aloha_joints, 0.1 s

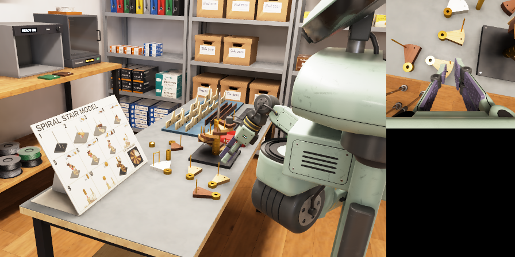R joints 116 78 -71 103 -83 85 -31, 531 -431 92, 48 14 -87, 28 -96 1, 18. Torso joints 608. Base. Camera 127 628 604, 43 -84 -34, -88 -47 4
[2.026, 1.353, -1.236, 1.794, -1.447, 1.491, -0.545, 0.15, 0.608, 0.000, 0.000, 0.000]

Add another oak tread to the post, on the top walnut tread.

[2.000, 1.317, -1.261, 1.788, -1.487, 1.477, -0.545, 0.15, 0.607, 0.000, 0.000, 0.000]
